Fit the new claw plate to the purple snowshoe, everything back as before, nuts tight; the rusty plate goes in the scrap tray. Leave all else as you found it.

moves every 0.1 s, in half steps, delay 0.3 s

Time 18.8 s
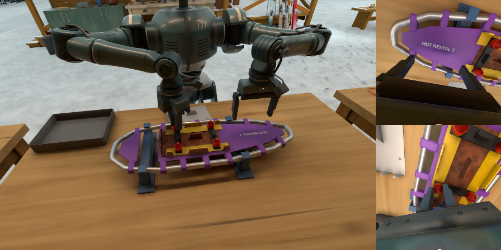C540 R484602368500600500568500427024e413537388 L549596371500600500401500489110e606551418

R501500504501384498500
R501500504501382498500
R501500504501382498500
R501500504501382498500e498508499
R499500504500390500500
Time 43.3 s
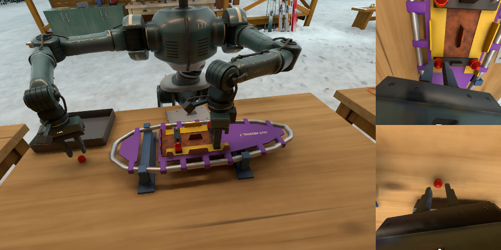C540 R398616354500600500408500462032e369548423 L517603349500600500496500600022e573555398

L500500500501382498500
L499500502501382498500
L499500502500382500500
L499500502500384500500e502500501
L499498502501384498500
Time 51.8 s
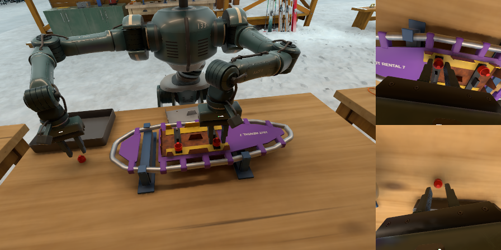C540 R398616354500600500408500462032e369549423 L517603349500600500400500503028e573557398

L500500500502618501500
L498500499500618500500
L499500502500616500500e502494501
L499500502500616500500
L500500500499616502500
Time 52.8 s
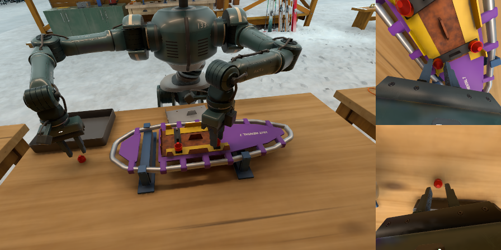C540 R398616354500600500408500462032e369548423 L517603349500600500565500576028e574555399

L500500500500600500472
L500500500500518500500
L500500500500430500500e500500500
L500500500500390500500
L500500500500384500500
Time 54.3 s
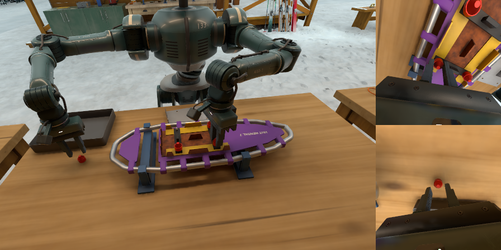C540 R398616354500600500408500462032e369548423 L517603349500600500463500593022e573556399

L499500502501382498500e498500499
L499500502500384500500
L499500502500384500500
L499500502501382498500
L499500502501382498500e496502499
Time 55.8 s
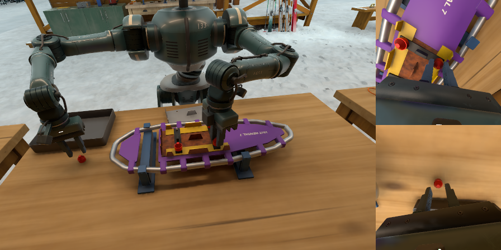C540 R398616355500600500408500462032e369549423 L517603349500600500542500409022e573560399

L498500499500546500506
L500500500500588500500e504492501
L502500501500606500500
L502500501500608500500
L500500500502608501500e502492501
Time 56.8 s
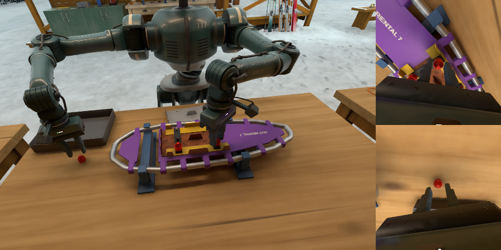C540 R398616354500600500408500462032e369548423 L517603349500600500427500432028e573558398

L500500500500608500500
L498500499500608500500
L500500500500608500500e502494501
L500500500502608501500
L500500500502608501500
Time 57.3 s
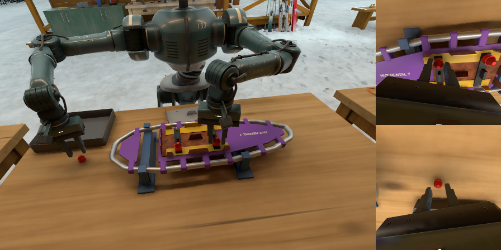C540 R398616354500600500408500462032e369549423 L517603349500600500402500518028e573557399

L499502502500608500500e502496501
L500500500500608500500
L500500500500608500500
L500500500500608500500
L500500500500608500500e502494501
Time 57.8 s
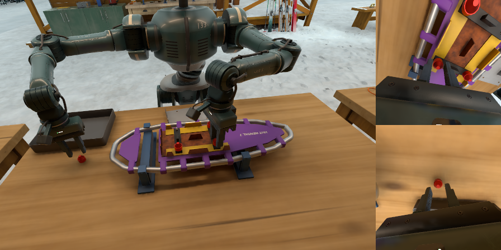C540 R398616354500600500408500462032e369548423 L517603349500600500465500594028e573556398

L500500500500608500500
L500500500500608500500
L500500500502608501500e500494500
L500500500502608501500
L500500500499608502500
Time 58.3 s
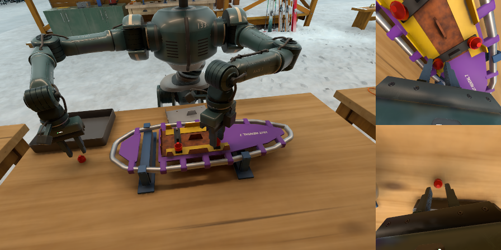C540 R398616354500600500408500462032e369548423 L517603349500600500571500571028e573555398

L500500500499592502472
L500500500500512500500
L500500500500426500500e502496501
L500500500500390500500
L500500500501384498500
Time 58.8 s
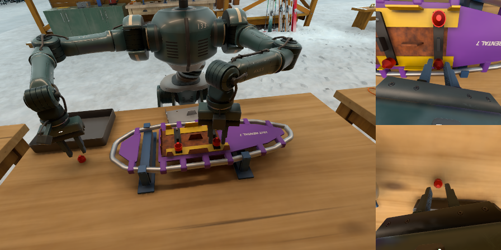C540 R398616354500600500408500462032e369549423 L517603349500600500599500490025e574555399

L500500500501382498500
L500500500500382500500e502498501
L500500500500384500500
L500500500501382498500
L500500500501382498500
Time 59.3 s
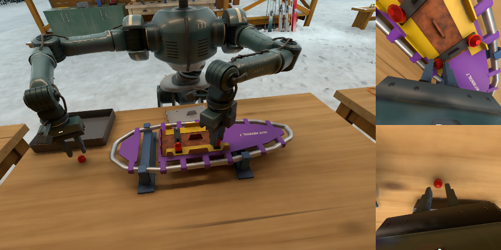C540 R398616354500600500408500462032e369549423 L517603349500600500559500581024e573555398

L500500500500384500500
L500500500500384500500e500502500
L500500500500384500500
L499500502500382500500
L499500502501382498500e498498499
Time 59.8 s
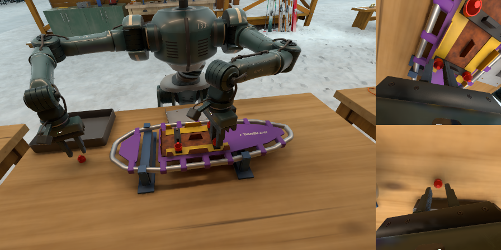C540 R398616354500600500408500462032e369549423 L517603349500600500463500593024e573556398

L499500502501384498500
L499500502500384500500
L499500502500384500500
L499500502501384498500e496502499
L499500502501382498500
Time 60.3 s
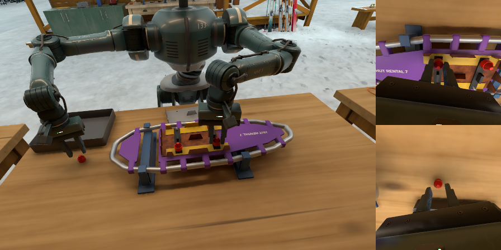C540 R398616354500600500408500462032e369549423 L517603349500600500400500496024e573556398

L499500502500382500500
L499500502500382500500e500502500
L500498500500382500500
L498496499500384500500
L498496499500392500500
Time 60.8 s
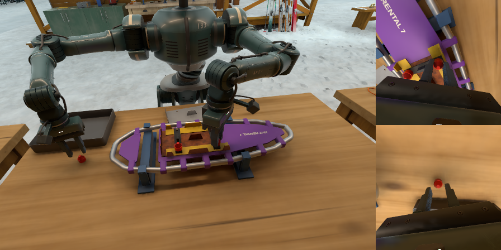C540 R398616354500600500408500462032e369548423 L517603349500600500460500408024e573558399

L500496500500432500500
hold
hold
L500500500
R502498501500502500497 L500498500
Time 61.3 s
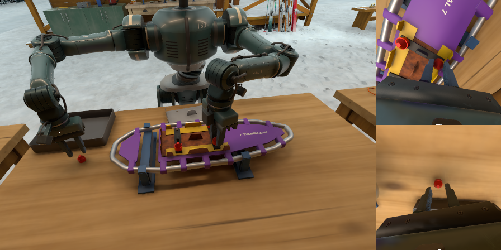C540 R398616354500600500408500462032e369548423 L517602349500600500544500410024e572559398

R509486499 L500484500
R521472498500508500500 L505470504500502500500
R552460496500536500500 L524460518500520500500e527474507
R580454492502564501500 L548456534500542500500
R601456492502580501500 L572468550500566500500e582474532
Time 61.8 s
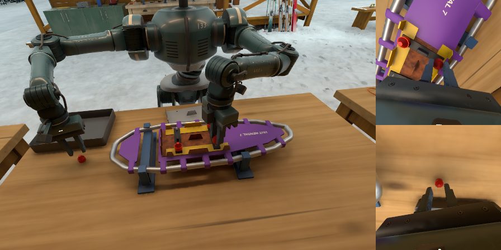C540 R399614354500600500407500463029e369548423 L517600349500600500543500410024e572559398

R612460492500588500500e542474448 L589488564502584501500e600482549
R614464492500590500500e552468443 L595504570502592501500e600500561
R616470491503592499500e561470442 L595516570503594499500e591512571
R617474489501592498500 L596522568503594499500e587512576
R617476489500590500500 L594526568502596501500
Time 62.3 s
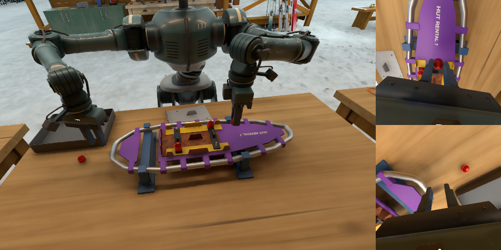C540 R421603352500600500402500521029e377543412 L532592360500600499497499400024e590553406

R616478491500590500500 L594532568502596501500
R616480491501592498500 L592536567503594499500
R617484489501590498500 L590540567503594499500
R614488490500586500500e598480462 L587544563502596501500
R601496492500574500500e588482474 L584550560500594500500
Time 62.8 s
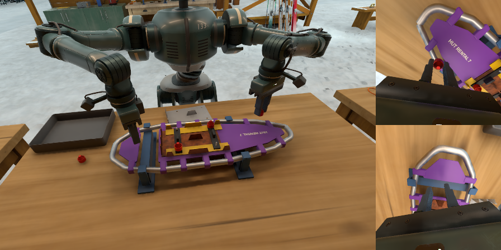C540 R457596349500600500460500592029e396536397 L561599381500600499414499449024e614556428

R580502492501558498500 L577556556500590500500
R552508496501532498500 L561558545500576500500
R528512498500510500500 L543554530500556500500
R511508497 L524542518500532500500
L510528507
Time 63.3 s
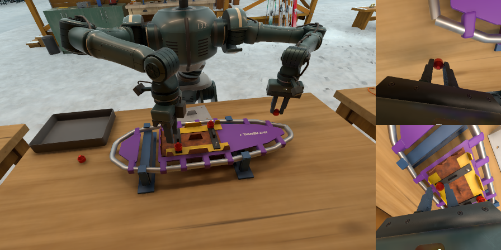C540 R484594346500600500527500596029e420532388 L584613397500600500405500533024e626557457

hold
L500504500
hold
hold
R497512501500498500500 L500506500
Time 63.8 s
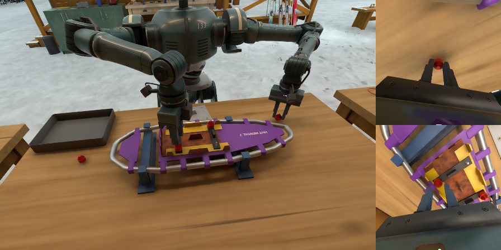C540 R487595346500600500528500596029e424532387 L589621401500600500414500551024e628557465

R497524501500496500500 L500512500
R498526499 L498512499
R500520500 L498510499
R500516500 L500508500
R500514500 L500506500
R501510498
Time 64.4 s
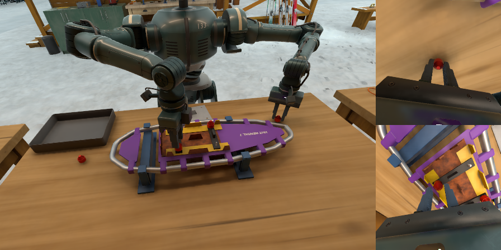C540 R486599346500600500526500596029e424534386 L589624401500600500414500551024e628558465

R501508498500500500471
hold
hold
hold
R500500500500492500500
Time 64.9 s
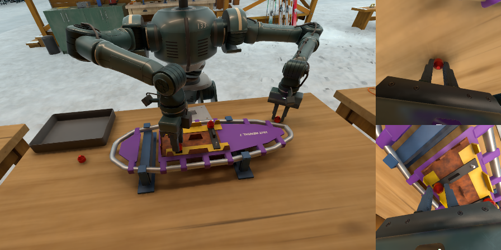C540 R486602346500600500526500596029e424536386 L589624401500600499414500551024e628558465

R500500500500450500500
R500500500500404500500
R502500501500386500500
R502500501498384499500
R502498501498382499500
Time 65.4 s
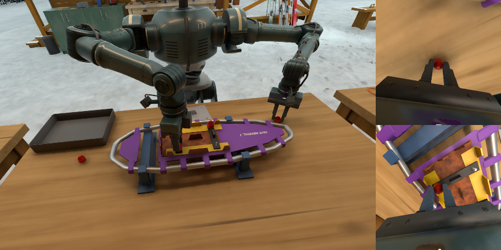C540 R486603346500600500511500599022e424537386 L589624401500600499414500551024e628558465

R502498501500382500500
R501498503500384500500
R499498502500382500500e496502501
R499498502500382500500
R499498502500382500500
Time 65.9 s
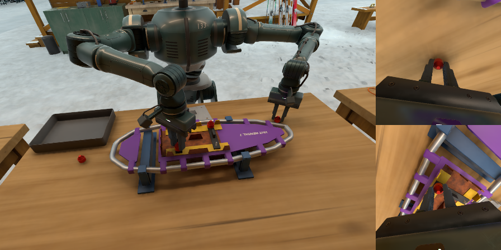C540 R486603346500600500416500554022e423540385 L589624401500600500414500551024e628558465

R499498502500382500500
R499498502500382500500
R499498502500384500500
R499498502500384500500
R499498502500382500500
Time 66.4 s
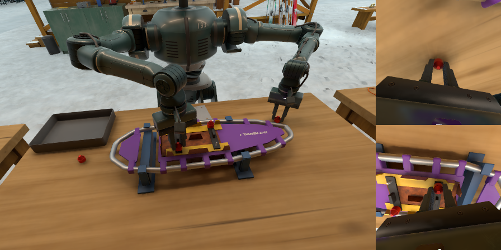C540 R486603346500600500415500447022e423542385 L589624401500600500414500551024e628558465

R497498501498384499500
R498498499498384499500e497496501
R498498499500382500500
R498498499500384500500
R498498499498384499500
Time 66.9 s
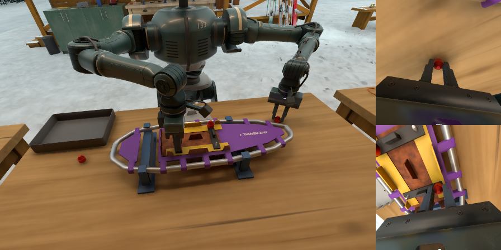C540 R486603346500600500510500401022e422545385 L589624401500600500414500551024e628558464

R498498499498382499500
R500498500498382499500
R500498500498384499500
R500498500498384499500
R500498500498384499500
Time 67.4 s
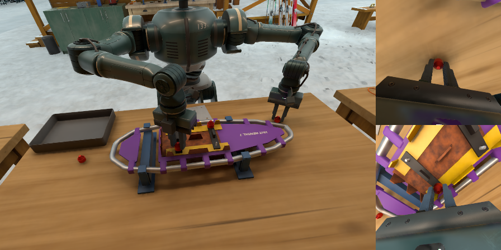C540 R486603346500600500590500456022e422546385 L589624401500600500414500551024e628558465

R500498500500390500500e500498500
R500498500500432500500
R500498500500476500500
hold
hold
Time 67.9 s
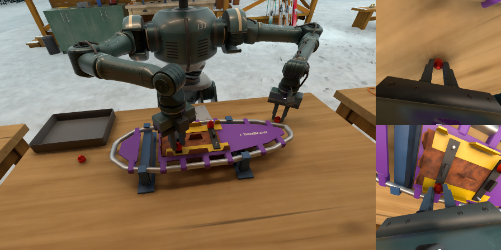C540 R486603346500600500573500568022e422547385 L589624401500600499414500551024e628558465

L500500500
hold
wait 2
R500498500500550500510 L500500500500500500510
R500498500500600500506 L500500500500500500509
R500498500502616501500
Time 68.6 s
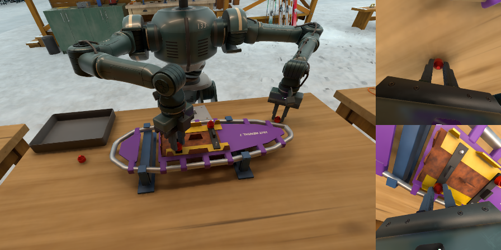C540 R486603346500600500566500575022e422547385 L589624401500600500414500551024e628558464

R500502500502616501500
R500502500502616501500
R500500500500616500500
R500500500500616500500
R500502500502616501500e502492501
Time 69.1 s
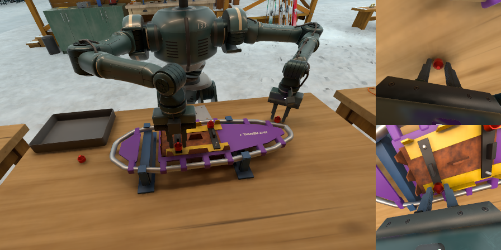C540 R486602346500600500600500503028e422546385 L589624401500600500414500551033e628558464

R500502500502616501500 L500496500
R500500500500614500500 L502492501
R500500500500616500500 L502482501
R500500500500616500500 L500476500
R500500500500616500500 L500476500
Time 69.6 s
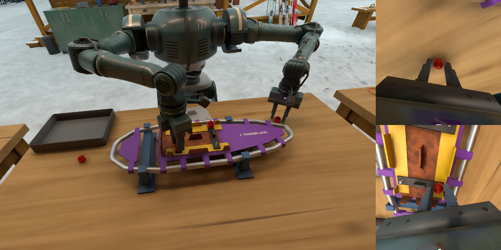C540 R486602346499600500547500412028e422545385 L589624401500600500414500551033e628558464

R500500500500616500500e499488502 L499478502
R500500500500616500500 L500484500
R500500500500616500500 L500492500
R500500500503616499500
R500500500503616499500 L500498500
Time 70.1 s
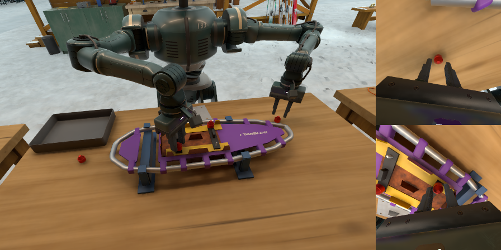C540 R486602346500600500433500426028e422543385 L589618401500600499414500551033e628557465

R500500500500616500500
R500500500499616502500
R500502500502616501500e504488501
R500502500502616501500
R500500500500616500500
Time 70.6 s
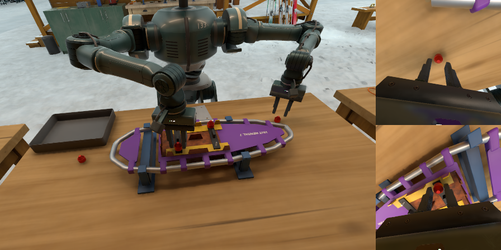C540 R486602346500600500404500527028e422541385 L589617401500600500414500551033e628556465

R500500500500600500472
R500500500500516500500
R500500500500430500500
R500500500500392500500
R500500500500382500500
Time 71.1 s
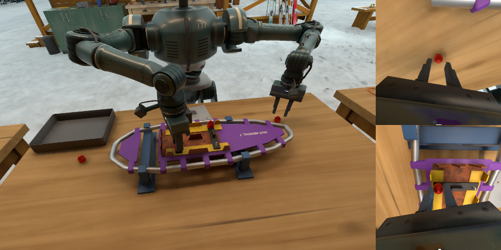C540 R486603346500600500466500594025e423539385 L589617401500600500414500551033e628556465

R499500502500382500500
R499500502498384499500
R499500502498384499500e498504499
R499500502500382500500
R499500502500382500500
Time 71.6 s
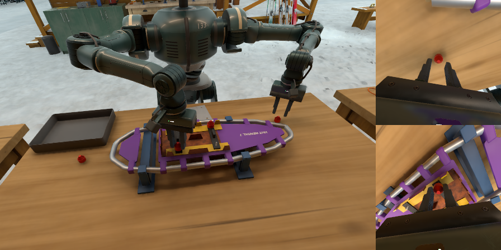C540 R486603346500600500402500520024e423541385 L589617401500600500414500551033e628556465

R499500502500382500500
R499500502500382500500
R499500502500384500500
R499500502498384499500e498502499
R500500500498382499500
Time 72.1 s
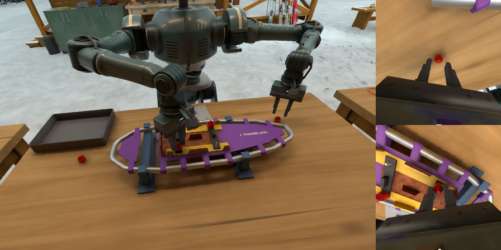C540 R486603346500600500440500420024e422543385 L589617401500600500414500551033e628556465

R500500500498382499500
R500500500498384499500
R500500500498384499500
R500498500498382499500
R500498500498382499500
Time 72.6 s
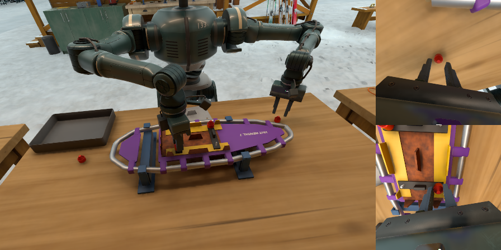C540 R486603346500600500546500411024e422545385 L589617401500600500414500551033e628556465

R500498500498382499500
R500498500498384499500e497496501
R500498500499384497500
R500498500499382497500 L500500500
R500498500500390500500
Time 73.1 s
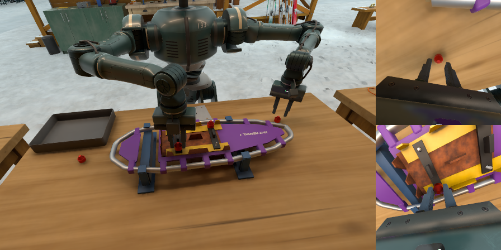C540 R486603346499600500600501503024e422547384 L589617401500600500414500551033e628556465

R500500500500432500500
hold
hold
hold
R500500500500550500510
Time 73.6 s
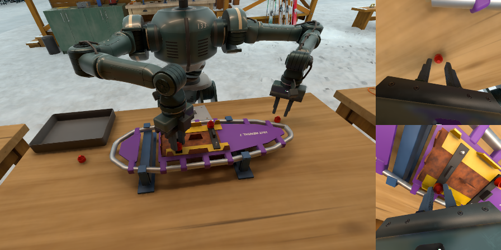C540 R486602346500600500563500578024e422547384 L589617401500600500414500551033e628557465

R500500500500600500504
R500500500500616500500
R500500500501616498500
R500500500503616499500e500492500
R500500500502616501500
